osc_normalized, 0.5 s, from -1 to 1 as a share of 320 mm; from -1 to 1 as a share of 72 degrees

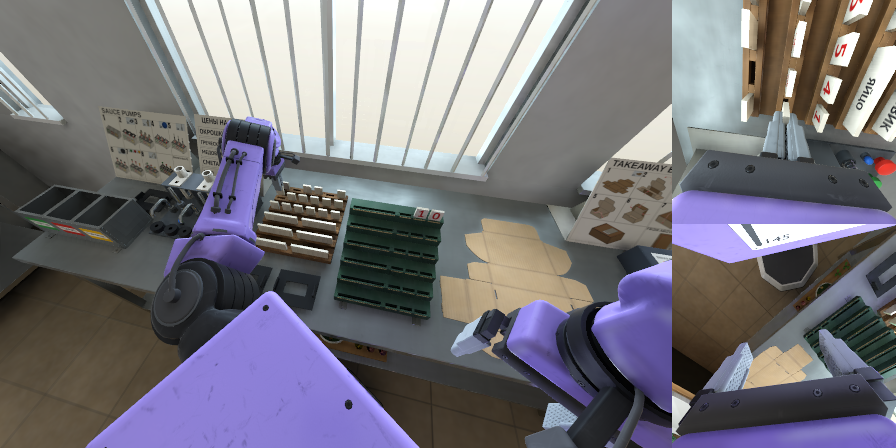R 258 -74 381, 0 0 -100, 0 100 0, 94. L 450 691 83, 0 0 -100, -87 -50 0, 7. Base. Head 43 51. Camera 106 53 695, 46 43 -78, 68 -73 0

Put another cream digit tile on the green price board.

[0.000, 0.000, 0.000, 0.000, 0.000, 0.000, -1.00, 0.163, -0.302, 0.242, -0.005, 0.001, -0.528, 1.00, 0.000, 0.000, 0.000, 0.000, 0.000]
